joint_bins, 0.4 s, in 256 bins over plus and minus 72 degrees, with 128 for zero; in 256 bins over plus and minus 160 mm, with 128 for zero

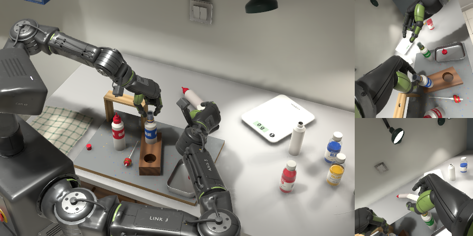R joints 97 61 -97 120 31 -33 135, 547 -118 221, 35 82 -45, 94 -34 11, 23, tips 15 20 124, 15 74 126, 6 44 74, -10 40 66, -22 39 59. L joints 108 31 -95 109 79 -61 47, 470 6 174, 2 -2 -100, -79 61 -2, 7, tips 16 -32 124, 15 -64 125, 6 -45 62, -10 -43 56, -22 -42 51. Torso joints 271. Base. Camera -291 -846 1187, 53 51 -67, 69 -72 0

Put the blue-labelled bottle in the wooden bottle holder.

128 128 128 128 128 128 128 63 128 128 128 128 128 128 128 128 128 128 128 128 128 128 128 128 128 128 128 128 128 128 50 127 141 130 127 115 130 128 129 132 128 129 130 128 130 130 128 128 128 128
